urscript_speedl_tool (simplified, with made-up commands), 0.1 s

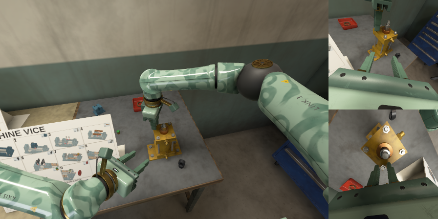R -39 454 386, 1 100 -1, -25 -1 -97, 21. L -86 447 228, 47 49 74, 84 0 -54, 48. Base. Head -13 44. Camera 620, 0 69 72, 100 0 0

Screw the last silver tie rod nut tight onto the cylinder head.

right: speedl(in_tool([-0.004, -0.003, -0.006, -0.02, 0.03, -2.19]), a=5)
right: rq_move(206)
left: speedl(in_tool([0.000, 0.000, 0.000, 0.00, 0.00, 0.00]), a=5)
left: rq_move(144)
set_base([0.000, 0.000, 0.00])
set_head([0.00, 0.00])
